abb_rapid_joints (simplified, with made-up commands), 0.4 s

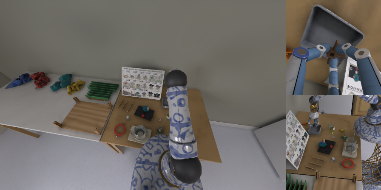R joints -13 54 -26 86 29 47 -111, 591 -33 76, 0 0 -100, 4 100 0, 17, tips 0 -16 146, 10 6 146, -19 11 146. Torso joints 593. Base. Camera 16 160 812, 63 7 -77, 11 -99 0
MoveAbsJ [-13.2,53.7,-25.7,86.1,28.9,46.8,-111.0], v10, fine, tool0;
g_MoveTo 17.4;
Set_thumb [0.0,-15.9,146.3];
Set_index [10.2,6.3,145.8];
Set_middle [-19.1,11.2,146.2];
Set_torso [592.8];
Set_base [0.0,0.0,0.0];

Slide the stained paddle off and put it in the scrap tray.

MoveAbsJ [-12.9,54.4,-25.2,86.1,29.2,45.9,-111.1], v20, fine, tool0;
g_MoveTo 2.6;
Set_thumb [-1.0,-11.9,144.3];
Set_index [2.2,6.2,142.8];
Set_middle [-7.1,4.1,140.1];
